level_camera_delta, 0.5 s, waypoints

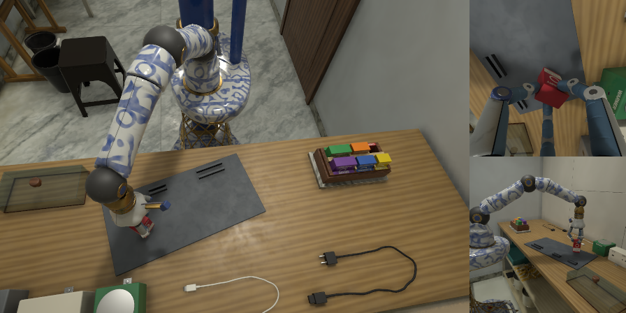R -225 721 194, 0 100 -1, -44 -1 -90, 33, tips 0 -23 146, 23 13 146, -22 12 146. Base. Camera 1610, 5 87 50, 100 -6 0

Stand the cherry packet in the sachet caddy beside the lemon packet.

R503411502500501500485t500505498i493496498m507497497 B500500500
